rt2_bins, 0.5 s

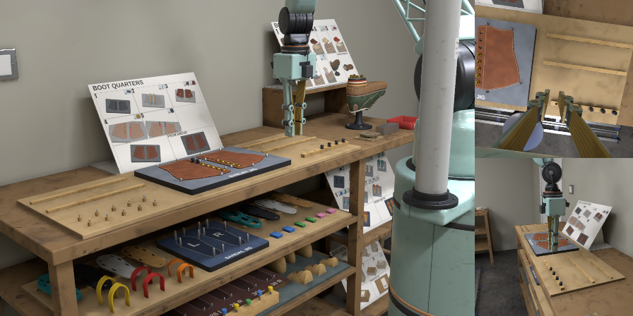R 699 -292 101, 1 2 -100, 0 -100 -2, 25. Camera -433 1061 477, 69 -67 -26, -70 -71 -2

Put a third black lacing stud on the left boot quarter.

0 97 61 103 128 128 128 218
